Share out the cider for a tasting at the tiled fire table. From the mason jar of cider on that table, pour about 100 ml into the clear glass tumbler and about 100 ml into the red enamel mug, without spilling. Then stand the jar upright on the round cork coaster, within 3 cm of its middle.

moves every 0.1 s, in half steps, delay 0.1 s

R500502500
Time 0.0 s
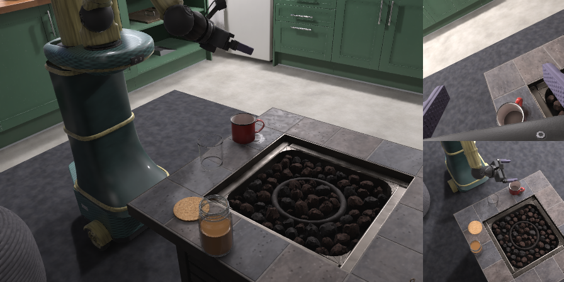C530 R515584532565548559561514422110e434508542

R496504493500502500500
R489510481500506500500
R477518465499510498500
R470526448499516498500
R464532433501524497500
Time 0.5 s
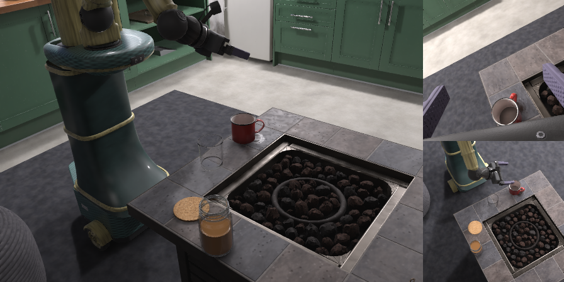C530 R511588525569548553554514417110e431509539

R459536422500532496500
R457536418497536495500
R460534424497536495500
R462534427498536497500
R466534429498538497500
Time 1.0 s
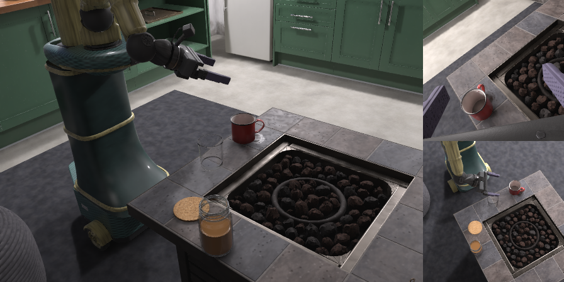C530 R500597503585546527525511404110e422512532

R469532430496538498500
R470532432496536498500
R470532432496536498500e486510487
R470532432496536498500
R473532433496536498500
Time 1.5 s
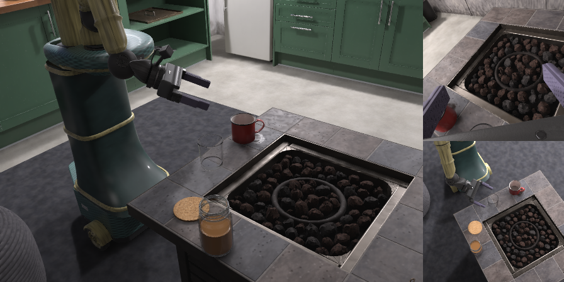C530 R490607482590544492487507401110e417516527

R470534432496538498500
R472536431495538499500
R473538430495536499500
R474538427495536499500
R475542424495538499500
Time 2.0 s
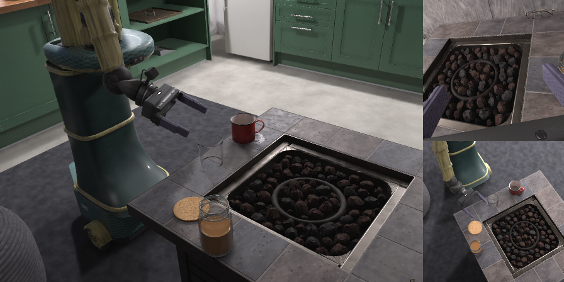C530 R482617462581541459454503411110e416524522

R479548420495538499500
R483554415496538500500
R493556421497534499500
R504554431497528499500
R509544448496520500500
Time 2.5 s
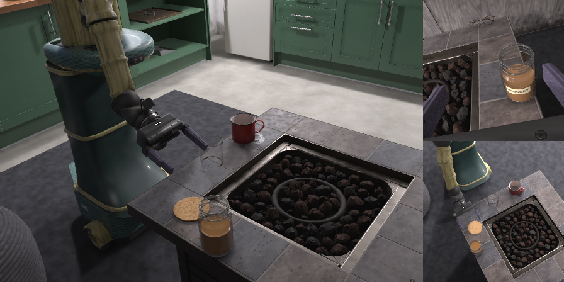C530 R480631442565540435430501429110e423539517

R513530467498512501500
R512516484498506501500
hold
hold
hold
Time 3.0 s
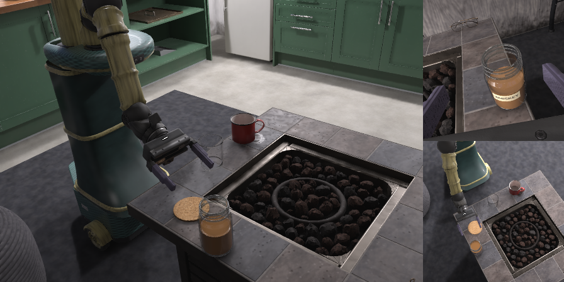C530 R482634439563539433427500432110e427545516

R502502499
hold
R500504500
R500512500
R502524492503500501500
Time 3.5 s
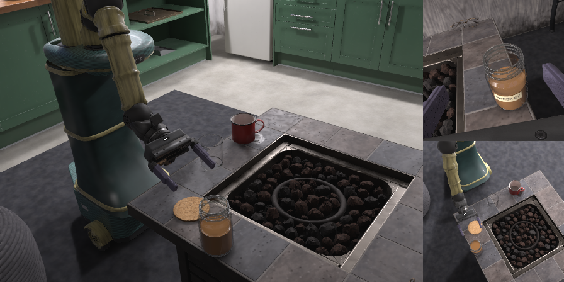C530 R483635439563539433427500431110e427546516

R504544479504500502500
R508560470505502504500
R512572465507502508500
R519578461509500508500
R532578459508500507500
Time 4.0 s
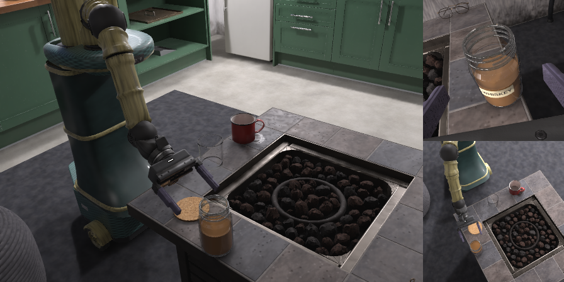C530 R485652430560546435427500432110e428564513

R539570459506500506500
R536554463
R528538465501500502500
R520526475
R511516482
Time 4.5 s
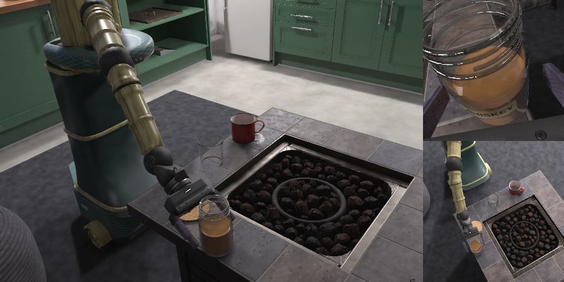C530 R494665421559550437427500432110e428591515

R506506490
R503504494500500500460
R500504496500500500460
R501504497500500500460
R501500497500500500460
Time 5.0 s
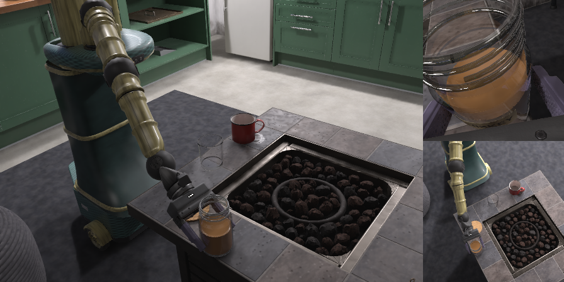C530 R495666420559550437427500432077e430596517

R499502498500500500490
R500502500500500500490
R502502499500500500490
hold
hold
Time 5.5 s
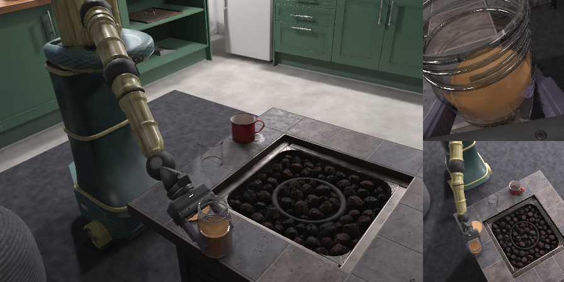C530 R495666419559550437427500432077e430597517

hold
hold
hold
R500488500
R501470502
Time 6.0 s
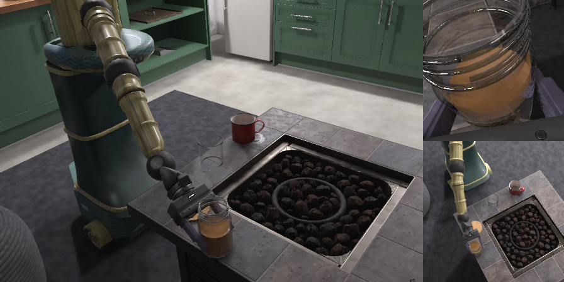C530 R495666420559551437427500432077e429595516

R505442504496498500500
R510426513493492504500
R514424531490482510500
R513432550486476515500
R509452564483474514500e523396512
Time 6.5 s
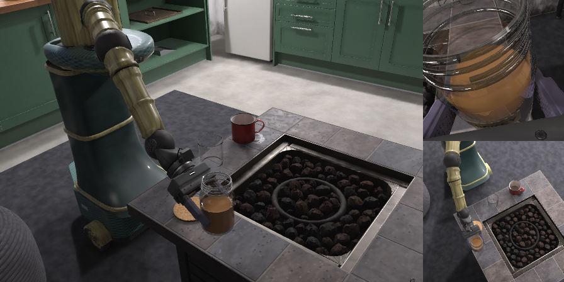C530 R498647428563550441438487423077e429569513

R505472569483472514500e523418516
R496486569483472514500
R492492570481472515500
R488498567480472514500
R488502567480470514500
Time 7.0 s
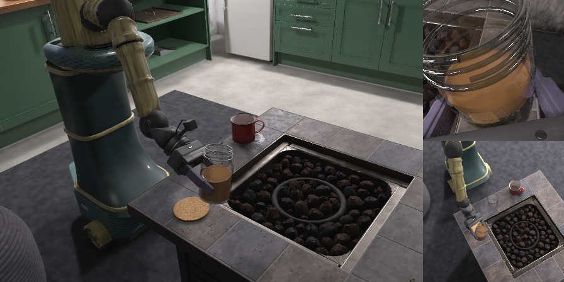C530 R496644445570550449460468414077e434552517

R484504565480470514500
R483502567481472511500
R479504572481472511500
R475506572481472511500
R474508571483474510500
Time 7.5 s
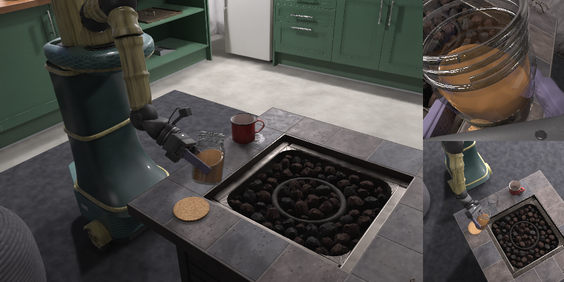C530 R490645465577550460491447416077e436545520

R476508567483478507500
R483506554489486504500
R487504538495492503500
R492502518498494501500
hold
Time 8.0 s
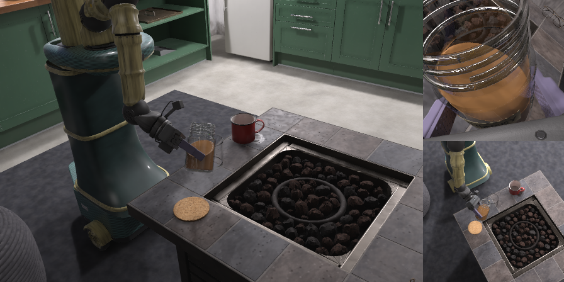C530 R486646475578550464501440420077e437542522

hold
hold
hold
hold
R499500503
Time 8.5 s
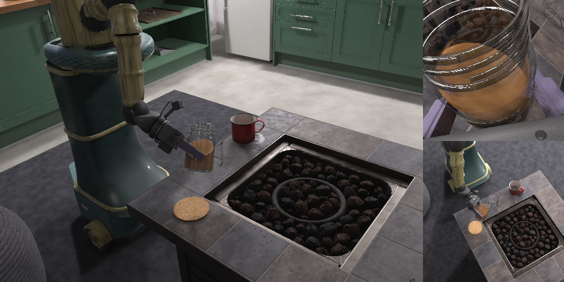C530 R486646475579550464502441420077e437542521

R499502503
hold
hold
R498498501
hold
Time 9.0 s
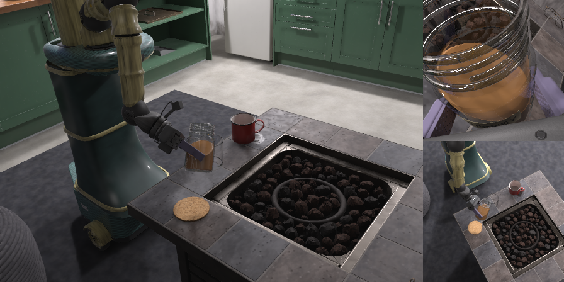C530 R486646475579550464502441420077e437543521

R500500500496498500500
R501502502490494503500
R505504509485490506500
R508504521477488509500
R512504532474486511500
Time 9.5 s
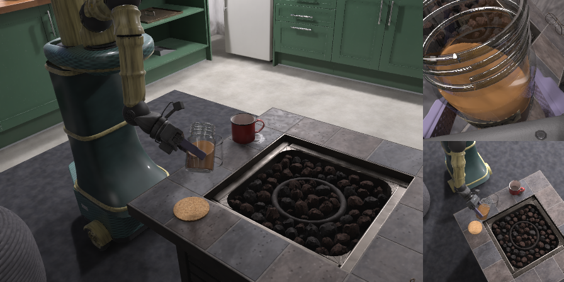C530 R487647477579550464510432428077e440543523

R512504541475484512500
R512504537475484512500
R512504525474482511500
R510504513474482511500
R509502504472484512500e531504521
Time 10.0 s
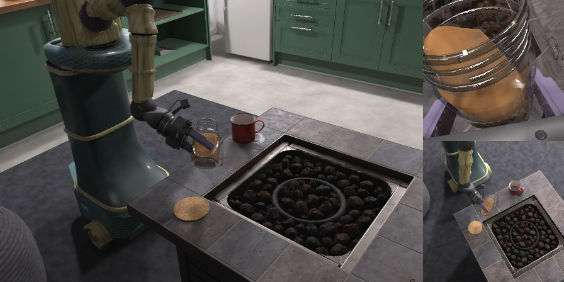C530 R490648485579550465529418450077e449544528

R509498499474486511500
R509492499478486510500
R504492500483490507500
R502494499490494503500
R501496502494496501500
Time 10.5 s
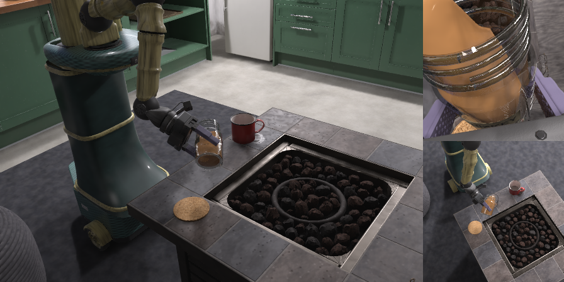C530 R492647485579550464541414470077e454544532

R501496502494496501500
R501496502495496503500
R501498502495496503500
R500498500
R501498502496498500500
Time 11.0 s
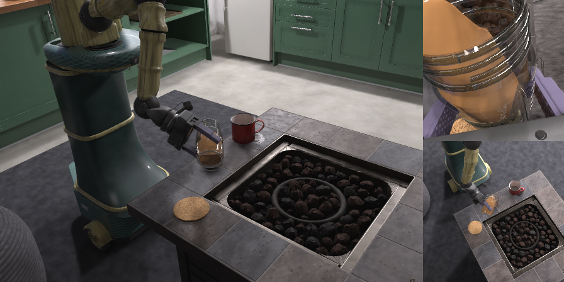C530 R493646485579550464544414476077e455544533

R501496502494496501500
R501498502495496503500
R503498501497498502500
R501496502496498500500
R501496502494498501500
